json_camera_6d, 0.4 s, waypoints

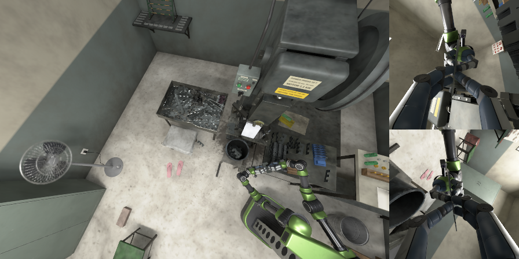R 704 357 1221, -88 36 30, -17 33 -93, 0, tips 0 -9 144, 12 4 146, -12 4 145. L 669 372 1241, 76 -35 -55, 38 -44 81, 0, tips 0 9 146, 12 -7 147, -12 -8 147. Base. Camera 2167, -9 -33 -94
{"right": {"position": [0.704, 0.357, 1.221], "rotation": [0.434, 0.870, 0.233, -0.174, 0.335, -0.926], "gripper": 0.000, "thumb": [0.000, -0.009, 0.144], "index": [0.012, 0.004, 0.146], "middle": [-0.012, 0.004, 0.145]}, "left": {"position": [0.669, 0.372, 1.241], "rotation": [0.526, 0.825, 0.206, 0.380, -0.445, 0.811], "gripper": 0.000, "thumb": [0.000, 0.009, 0.146], "index": [0.012, -0.007, 0.147], "middle": [-0.012, -0.008, 0.147]}, "base": [0.000, 0.000, 0.000]}

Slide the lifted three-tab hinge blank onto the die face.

{"right": {"position": [0.704, 0.357, 1.221], "rotation": [0.434, 0.870, 0.233, -0.174, 0.335, -0.926], "gripper": 0.000, "thumb": [0.000, 0.013, 0.133], "index": [0.012, -0.019, 0.132], "middle": [-0.012, -0.017, 0.133]}, "left": {"position": [0.669, 0.371, 1.240], "rotation": [0.527, 0.825, 0.206, 0.379, -0.445, 0.811], "gripper": 0.000, "thumb": [0.000, -0.016, 0.130], "index": [0.012, 0.014, 0.136], "middle": [-0.012, 0.011, 0.137]}, "base": [0.000, 0.000, 0.000]}
